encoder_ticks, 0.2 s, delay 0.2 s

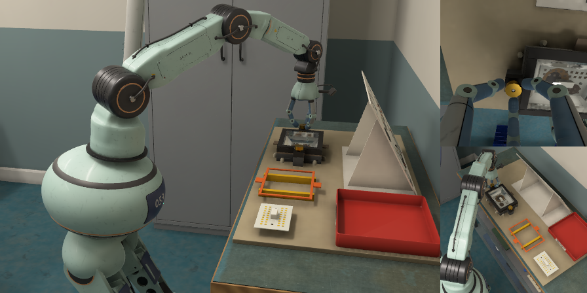R joints -48 55 55 -6 65 165, 438 494 79, 0 1 -100, -42 -91 -1, 32, tips 0 -25 146, 21 12 147, -21 12 147. Torso joints 287. Base. Camera 509 -1284 617, -19 92 -33, 98 20 1
1506,2674,2670,1983,2790,3923,32,0,-25,146,21,12,147,-21,12,147,287,0,0,2048

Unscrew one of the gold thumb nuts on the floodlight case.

1506,2674,2670,1983,2790,3923,10,0,-17,146,14,8,146,-14,8,146,287,0,0,2048
